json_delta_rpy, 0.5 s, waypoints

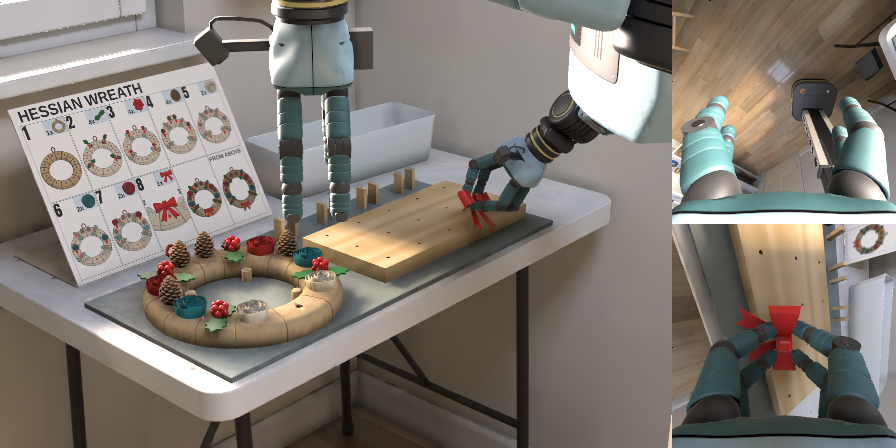R 132 -561 88, 64 -29 -71, 40 -67 63, 11, tips 18 -13 129, 19 15 130, -19 15 130, -19 -14 130. L 427 306 443, 0 0 -100, 0 -100 0, 112, tips 19 66 131, 19 -66 131, -19 -66 131, -19 66 131. Base. Camera 448 1182 754, -4 -93 -37, -100 5 -1

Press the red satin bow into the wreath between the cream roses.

{"right": {"position": {"x": 74.6, "y": 69.9, "z": 35.5}, "rotation": {"roll": 4.7, "pitch": 11.1, "yaw": 1.6}, "grip": 0.00, "thumb": {"thumb_x": 0.3, "thumb_y": 27.3, "thumb_z": -16.7}, "index": {"index_x": 0.0, "index_y": -42.4, "index_z": -33.0}, "middle": {"middle_x": 0.0, "middle_y": -42.4, "middle_z": -32.6}, "ring": {"ring_x": 0.0, "ring_y": 40.3, "ring_z": -31.0}}, "left": {"position": {"x": 0.7, "y": 0.0, "z": -0.2}}, "base": {"forward": -0.2, "left": 0.1, "turn_left": 0.0}}
